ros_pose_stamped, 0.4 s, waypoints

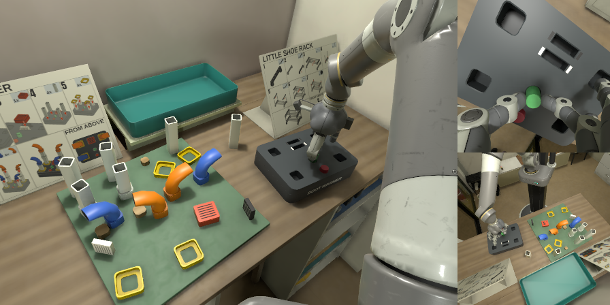R 681 -15 104, 3 -1 -100, 93 -36 3, 20, tips 0 -23 175, 30 98 176, 0 20 177, -30 95 176. Camera -29 191 706, 73 6 -69, 16 -98 8
pose: {position: {x: 0.6807, y: -0.0146, z: 0.1044}, orientation: {x: 0.826, y: 0.563, z: 0.010, w: 0.014}}
gripper: {position: 0.0198}
thumb: {thumb_x: 0.0000, thumb_y: -0.0230, thumb_z: 0.1751}
index: {index_x: 0.0303, index_y: 0.0979, index_z: 0.1756}
middle: {middle_x: 0.0000, middle_y: 0.0201, middle_z: 0.1770}
ring: {ring_x: -0.0303, ring_y: 0.0947, ring_z: 0.1762}

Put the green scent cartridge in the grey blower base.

pose: {position: {x: 0.6807, y: -0.0145, z: 0.0953}, orientation: {x: 0.826, y: 0.563, z: 0.010, w: 0.014}}
gripper: {position: 0.0050}
thumb: {thumb_x: 0.0000, thumb_y: -0.0170, thumb_z: 0.1731}
index: {index_x: 0.0303, index_y: 0.0978, index_z: 0.1757}
middle: {middle_x: 0.0000, middle_y: 0.0106, middle_z: 0.1737}
ring: {ring_x: -0.0303, ring_y: 0.0952, ring_z: 0.1762}
